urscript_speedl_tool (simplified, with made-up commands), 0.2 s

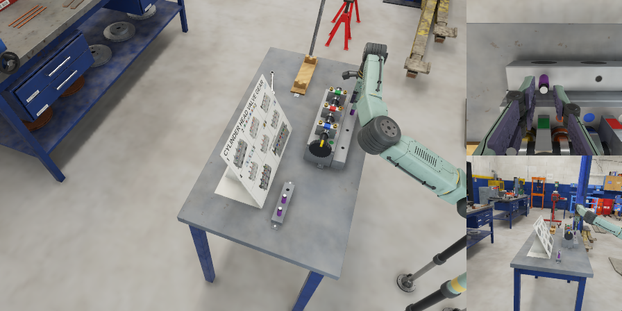R 485 986 1008, 0 100 0, -37 0 -93, 25. Base. Camera 1107, -2 80 60, 100 3 0

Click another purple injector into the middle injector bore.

speedl(in_tool([0.000, -0.001, -0.195, 0.00, 0.00, 0.00]), a=5)
rq_move(203)
set_base([0.000, 0.000, 0.00])
